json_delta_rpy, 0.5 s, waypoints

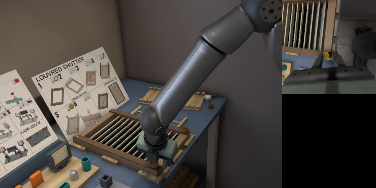R 488 111 868, 19 -32 -93, -97 -18 -14, 38. Base. Camera 117 687 1459, 52 -72 -45, -83 -55 -8

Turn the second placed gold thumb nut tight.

{"arm": {"position": {"x": -14.8, "y": -12.8, "z": -6.1}, "rotation": {"roll": 0.0, "pitch": 0.6, "yaw": -0.1}}, "base": {"forward": 0.0, "left": -0.1, "turn_left": 0.0}}
